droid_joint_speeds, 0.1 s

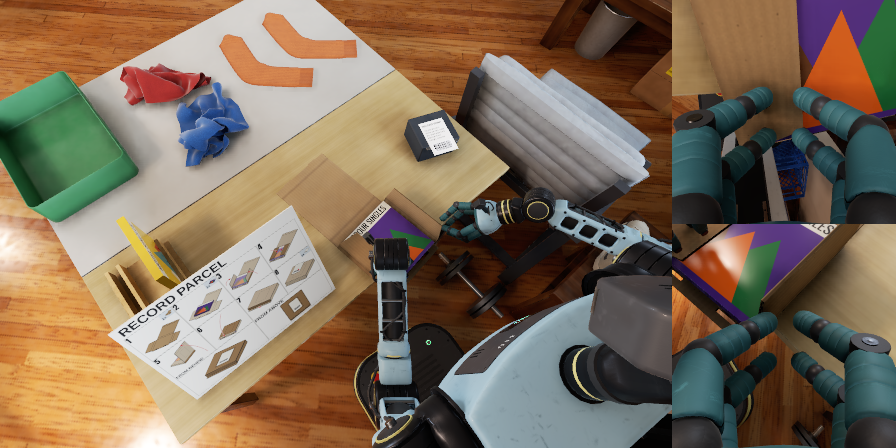R joints -32 50 2 127 75 -44 45, 376 -194 859, 44 63 -64, 82 -57 0, 11, tips 18 -12 131, 19 14 131, -19 14 131, -19 -14 131. L joints 3 -7 -31 112 5 -110 131, 361 0 844, 4 -21 -98, 14 -97 21, 14, tips 19 14 131, 19 -16 131, -19 -14 131, -19 15 131. Torso joints 720. Base. Camera 210 275 1789, 33 -21 -92, -53 -85 1

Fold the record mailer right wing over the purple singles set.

[1.55, -0.16, -0.81, -0.89, 0.36, -0.68, -0.39, 0.87, 0.004, -0.011, 0.001, 0.000, 0.000, 0.000, 0.000, 0.000, 0.000, 0.000, 0.000, 0.000, 0.00, 0.00, 0.00, 0.00, 0.00, 0.00, 0.00, 0.82, 0.000, 0.000, 0.000, 0.000, 0.000, 0.000, 0.000, 0.000, 0.000, 0.000, 0.000, 0.000, 0.000, 0.000, 0.000, 0.00]
